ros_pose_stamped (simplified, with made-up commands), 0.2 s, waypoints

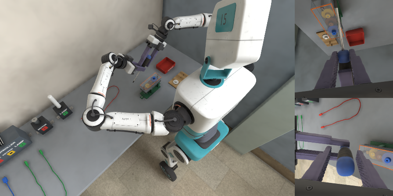R 458 72 264, -1 66 -75, 0 -75 -66, 58. L 459 91 245, 0 -71 -71, 100 0 0, 26. Base. Camera -112 483 1006, 42 -32 -85, -62 -78 -2
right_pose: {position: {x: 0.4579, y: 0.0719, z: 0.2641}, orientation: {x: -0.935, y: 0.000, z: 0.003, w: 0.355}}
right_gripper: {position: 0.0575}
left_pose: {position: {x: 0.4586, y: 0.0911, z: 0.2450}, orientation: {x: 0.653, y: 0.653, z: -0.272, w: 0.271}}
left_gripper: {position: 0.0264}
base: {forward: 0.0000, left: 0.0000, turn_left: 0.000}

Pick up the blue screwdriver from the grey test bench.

right_pose: {position: {x: 0.4580, y: 0.0713, z: 0.2641}, orientation: {x: -0.935, y: 0.000, z: 0.002, w: 0.355}}
right_gripper: {position: 0.0175}
left_pose: {position: {x: 0.4586, y: 0.0913, z: 0.2452}, orientation: {x: 0.652, y: 0.653, z: -0.272, w: 0.271}}
left_gripper: {position: 0.0000}
base: {forward: -0.0001, left: 0.0000, turn_left: 0.000}
